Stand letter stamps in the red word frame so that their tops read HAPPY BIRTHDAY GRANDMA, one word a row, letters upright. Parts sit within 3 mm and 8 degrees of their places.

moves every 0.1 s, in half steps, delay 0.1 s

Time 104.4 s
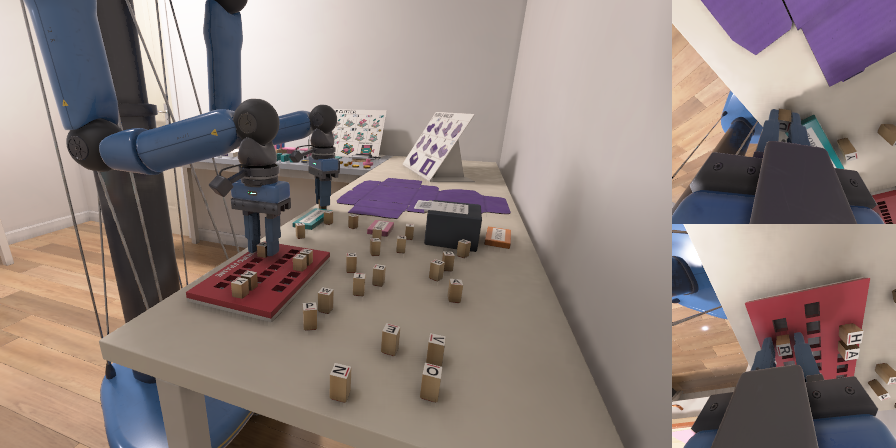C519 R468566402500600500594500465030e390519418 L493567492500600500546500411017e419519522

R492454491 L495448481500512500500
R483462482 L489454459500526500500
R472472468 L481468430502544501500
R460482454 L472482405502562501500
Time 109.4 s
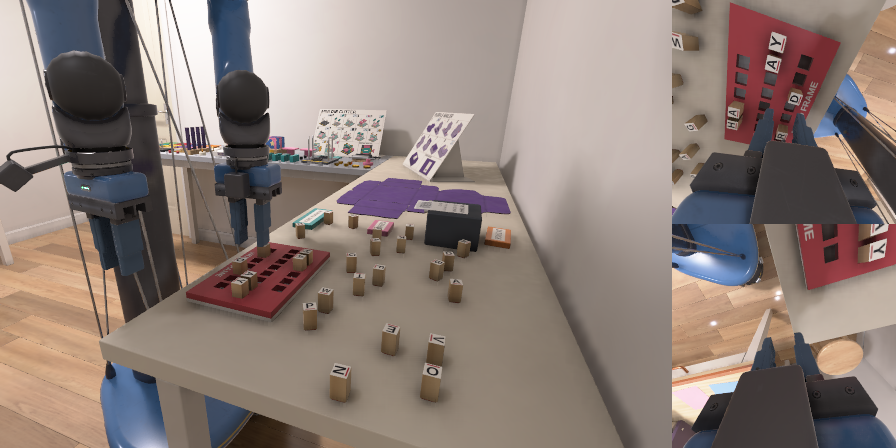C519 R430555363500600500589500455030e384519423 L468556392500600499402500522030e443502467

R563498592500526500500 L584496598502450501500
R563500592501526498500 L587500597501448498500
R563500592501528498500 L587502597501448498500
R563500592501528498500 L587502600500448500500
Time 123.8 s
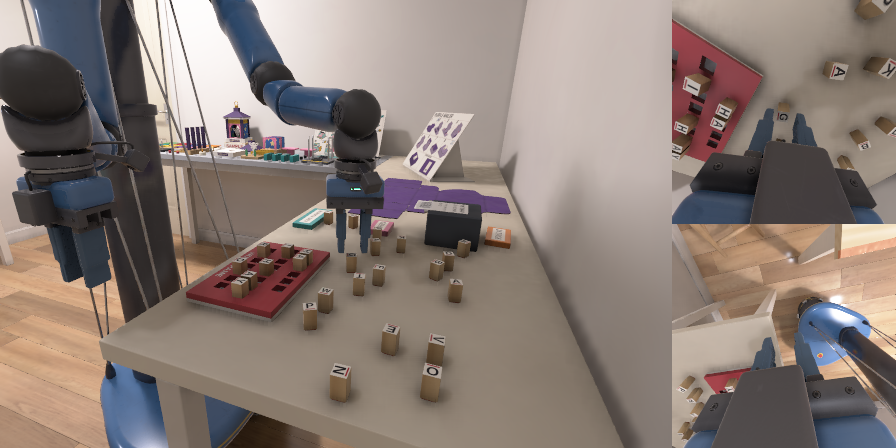C519 R422555352500600500406500535030e387519419 L509562396500600500600500504030e466490462

hold
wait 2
L500512500500498500500
L498526499
L497528500
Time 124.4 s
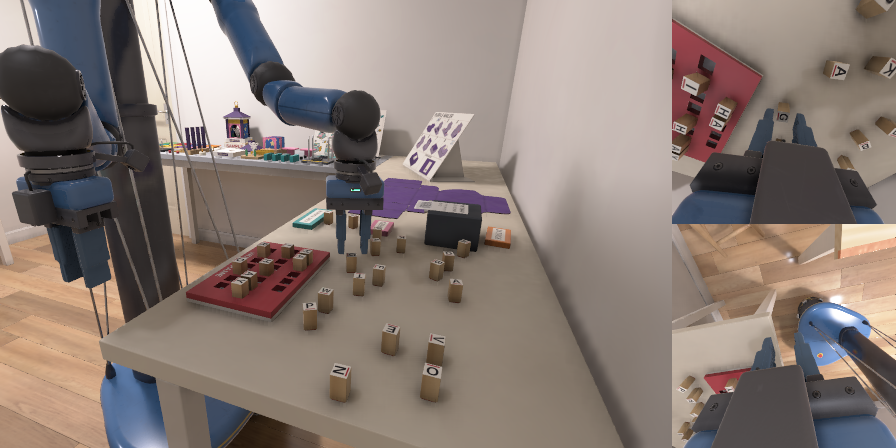C519 R422554352500600500406500535030e387519419 L509563396500600500600500504030e466489462

L500520500
L500510500
hold
hold
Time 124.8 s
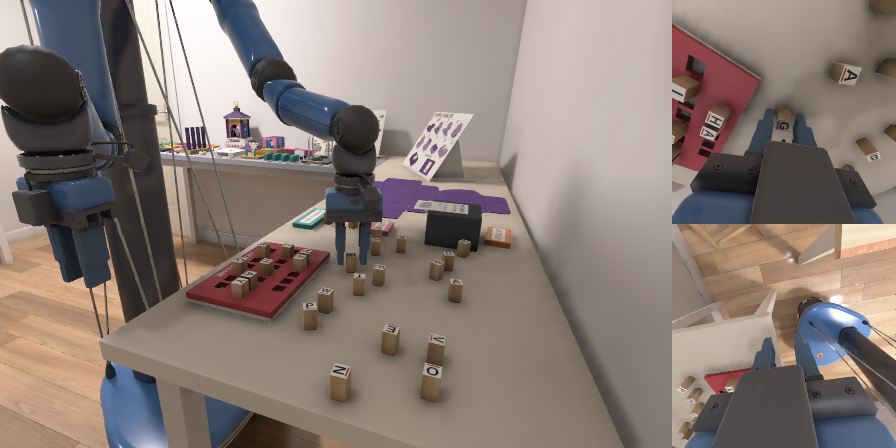C519 R422555352500600500406500535030e387519419 L509568396500600500600500504030e466488461

L500500500
hold
hold
L500500500500500500470
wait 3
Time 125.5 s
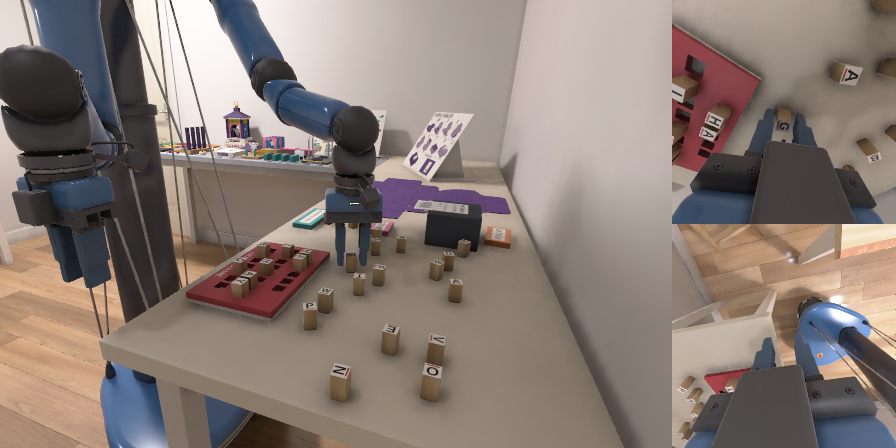C519 R422555352500600500406500535030e387519419 L509568396500600500600500504030e466488460

hold
hold
L499494502
L499474502
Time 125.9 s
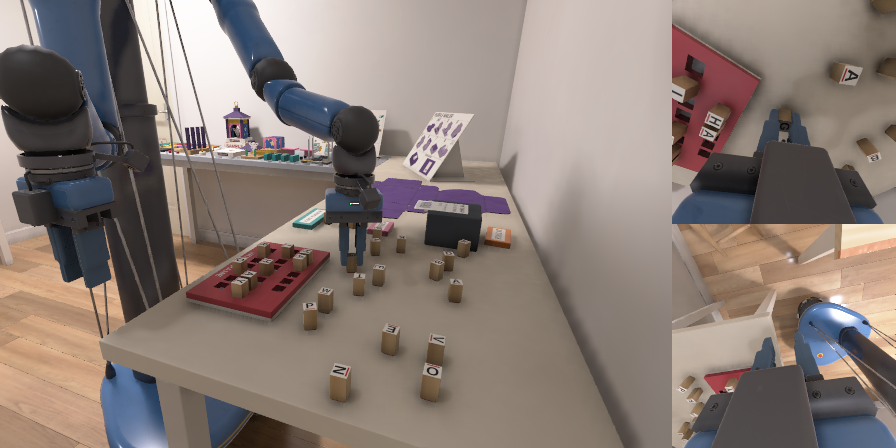C519 R422555352500600500406500535030e387519419 L509568396500600500600500504017e466488460

L496454502
L481448505500506500500
L460454512502512501500
L433468521502520501500
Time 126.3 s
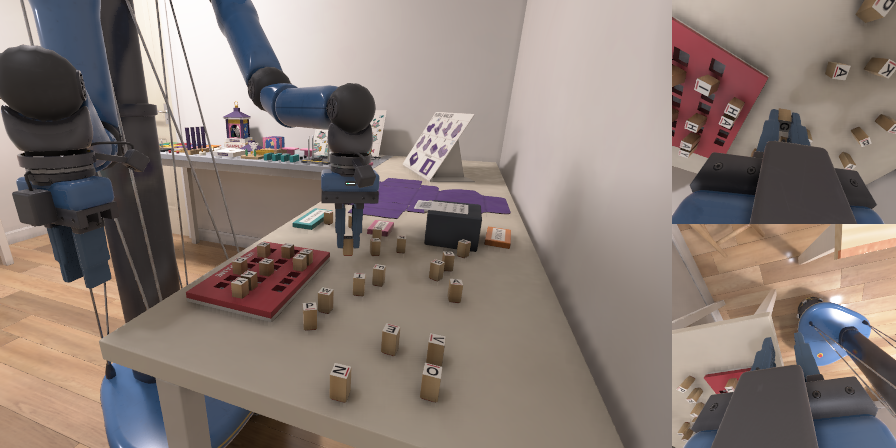C519 R422555352500600500406500535030e387519419 L506558397500600500600500501017e463492464

L407482529500528500500
L390494534500532500500
L388500535502534501500
L400506531502530501500
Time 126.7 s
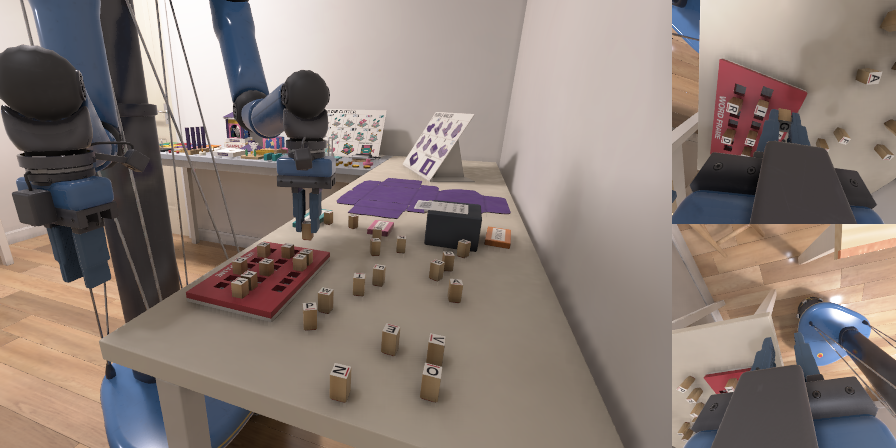C519 R422555352500600500406500535030e387519419 L486555404501600499598499481017e451504473

L419508526502524501500
L449508517502516501500
L475506509
hold
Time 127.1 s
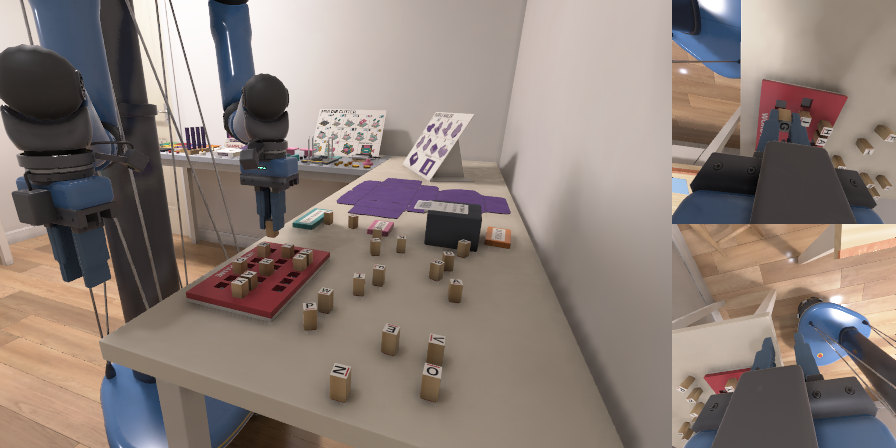C519 R422554352500600500406500535030e387519419 L470556409500600500594500465017e442511482

L498500499
L498500499500502500500
hold
L500498500
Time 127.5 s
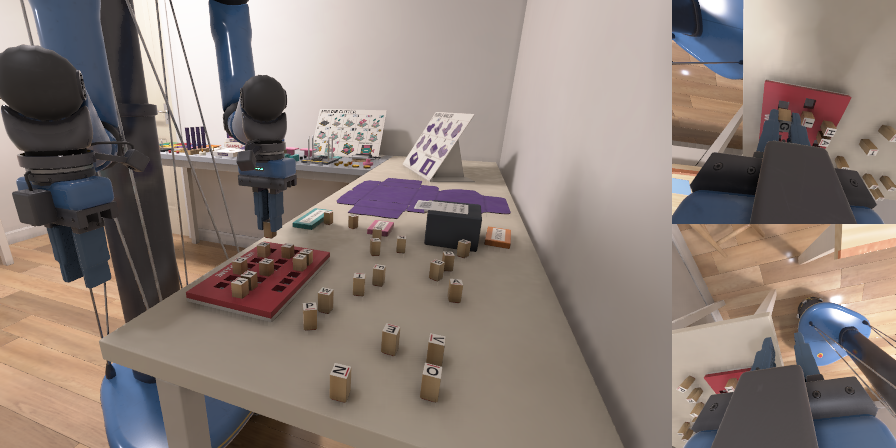C519 R422555352500600500406500535030e387519419 L470557409500600500594500465017e442511482

hold
hold
hold
L500514500
L498528499
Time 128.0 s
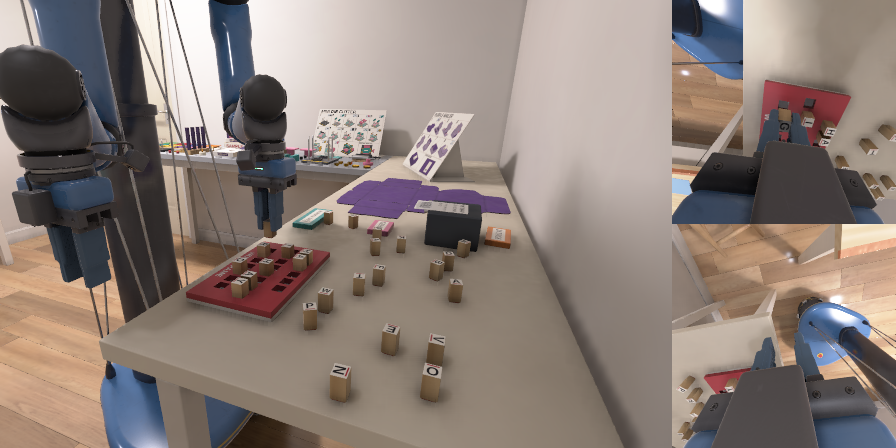C519 R422555352500600500406500535030e387519419 L470557408500600500594500465017e442511482

L498534499
L500532500
L502526501
L500518500
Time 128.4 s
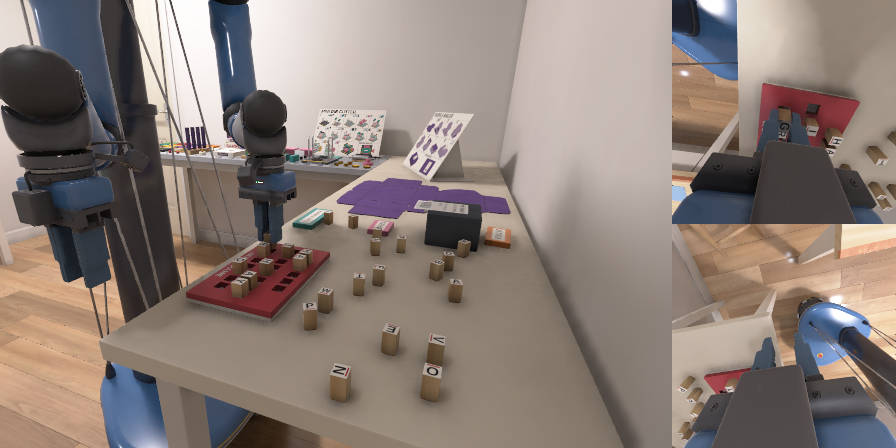C519 R422555352500600500406500535030e387519419 L470563408500600500594500465017e442511482

L500510500
hold
hold
hold
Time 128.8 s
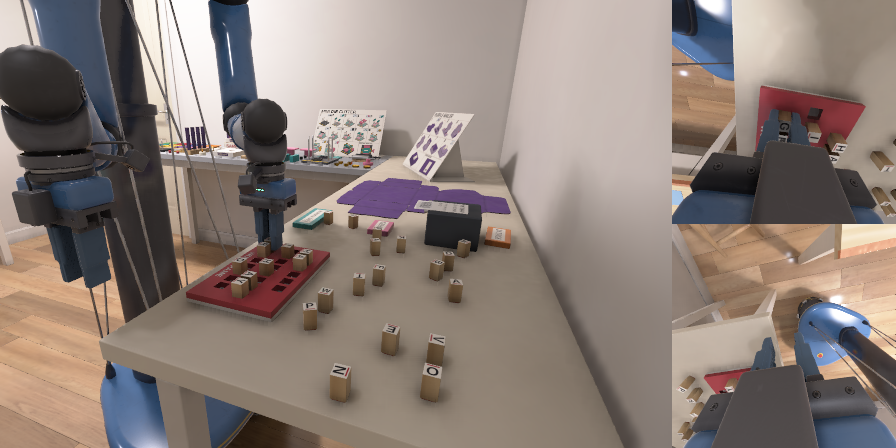C519 R422555352500600500406500535030e387519419 L470566408500600500594500465017e441511483

L500500500500498500513
hold
hold
hold
hold
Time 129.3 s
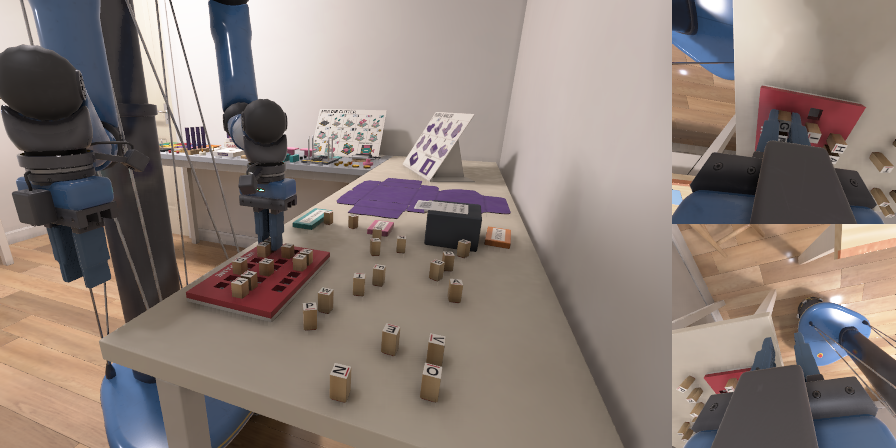C519 R422554352500600500406500535030e387519419 L470566408500600500594500466031e442511483

hold
R502500504 L499488502
R504500508 L500468503
R516498522 L503456512500502500500
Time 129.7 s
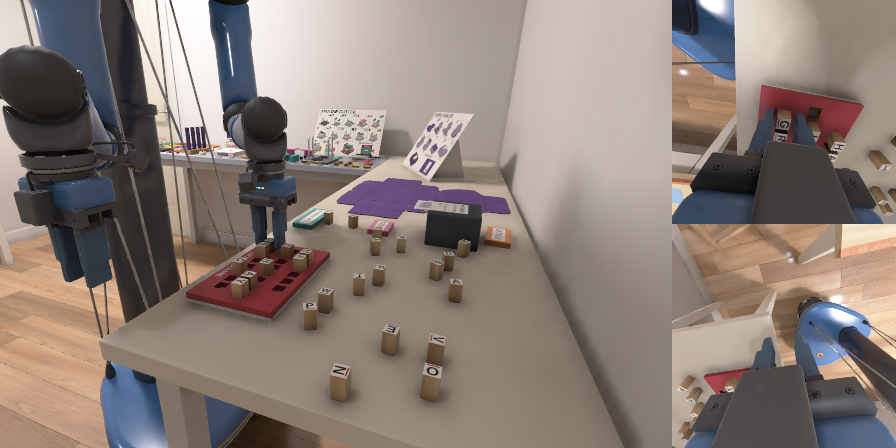C519 R422555352500600500406500535030e386519420 L470564408500600500594500466030e442511483

R530498543500502500500 L508458529500504500500
R544500567 L513468555500508500500
R556500584500502500500 L521480584500512500500
R562498593500504500500 L529490606500514500500
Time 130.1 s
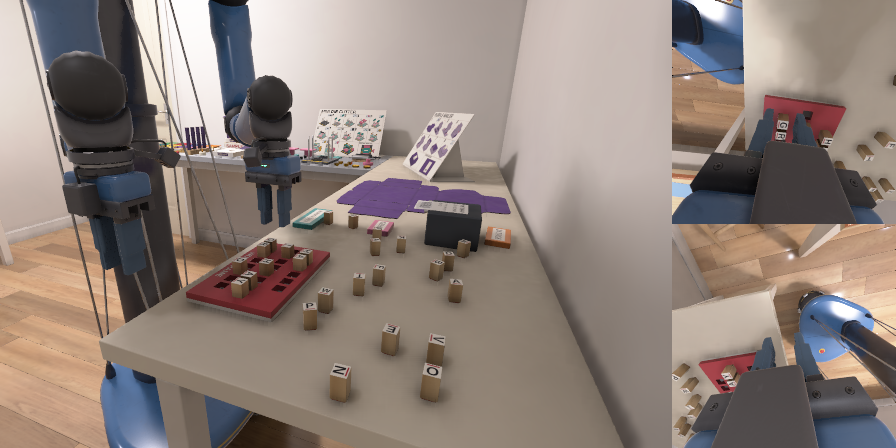C519 R430555363499600500407500536030e384519423 L472556417500600500592500461030e441513487

R562498596501504498500 L532496616502516501500
R564500597501504498500 L531500620502516501500
R565500596501504498500 L531500620500516500500
R565500596501504498500 L531500620501516498500
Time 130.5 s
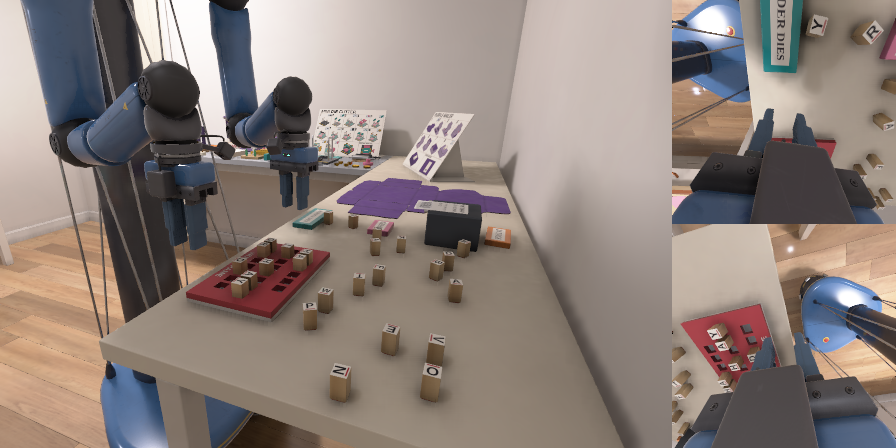C519 R446554387499600499408500539030e378519423 L480555446500600499586500449030e435519508

R565500596501504498500 L531502620503516500500
R565500596503504500500 L533502621503516500500
R565500596503504500500 L533500621501516498500
R565500596501504498500 L533500621501516498500
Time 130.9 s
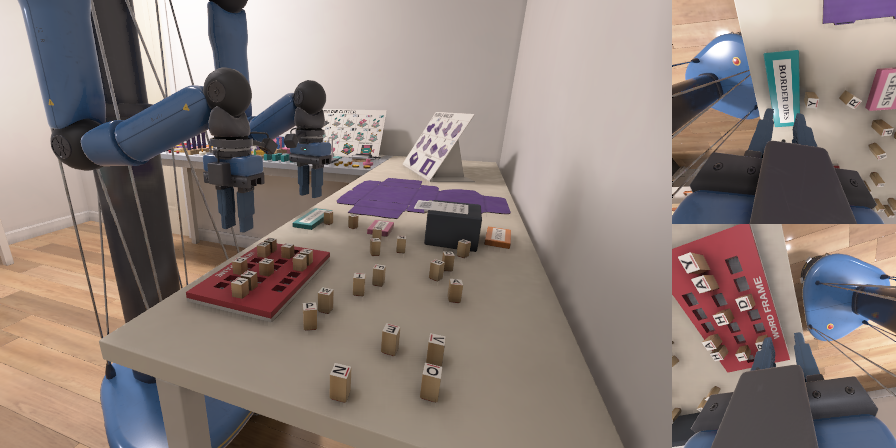C519 R458555405499600500409500542030e382519419 L487555469500600499580500440030e429519517

R567498597501504498500 L534502620502516501500
R567498597503504500500 L534502620502516501500
R568500595503504500500 L533502621501516498500
R568500595501504498500 L534502622501516498500
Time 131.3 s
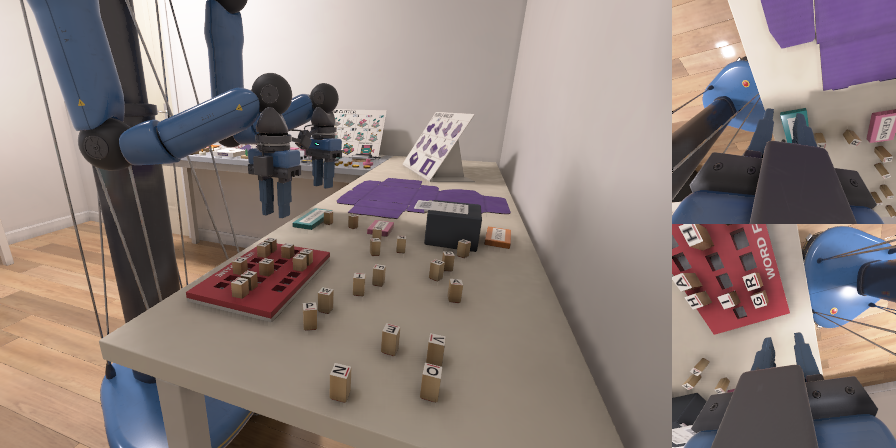C519 R474555429499600500411500545030e399519420 L494555499500600499571499430030e421519520

R567498597501504498500 L534500622503516500500
R565504596500504500500 L530500612503516500500
R565512596500504500500 L526500594503512500500
R561518588 L520502569503508500500
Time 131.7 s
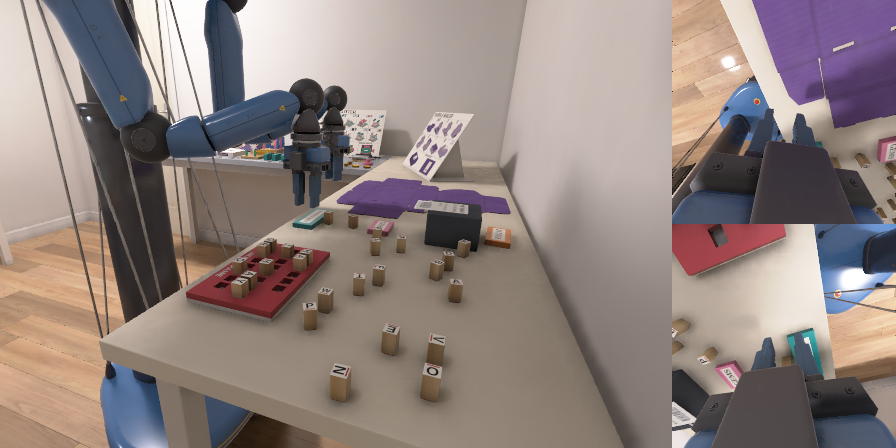C519 R487556448499600499412500547030e411516425 L500555521500600499564499423030e423519518

R552524573503502500500 L512502540503506500500
R537524551 L505500516
R521518529501502498500
R511510511
